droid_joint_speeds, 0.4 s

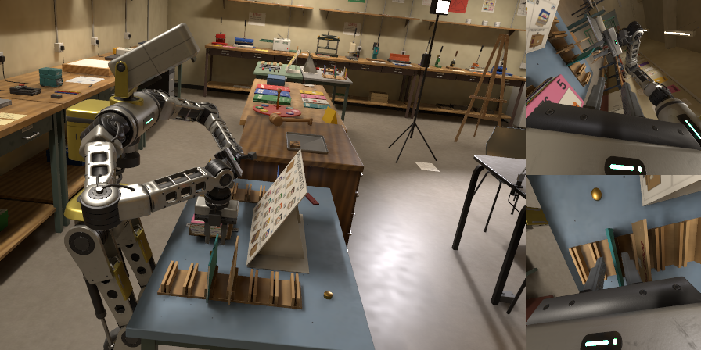R joints 46 68 -44 114 -94 94 129, 383 -292 135, -1 17 -98, 100 2 -1, 30. L joints 69 56 -97 113 5 36 114, 359 19 213, -5 -100 1, -58 4 82, 30. Torso joints 438. Base. Camera 511 -1387 742, -1 94 -35, 99 5 10

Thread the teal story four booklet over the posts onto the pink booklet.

[-0.11, -0.01, -0.06, -0.03, -0.10, -0.14, -0.04, 0.72, 0.00, 0.00, 0.00, 0.00, 0.00, 0.00, 0.00, 0.72, 0.000, 0.000, 0.000, 0.000]
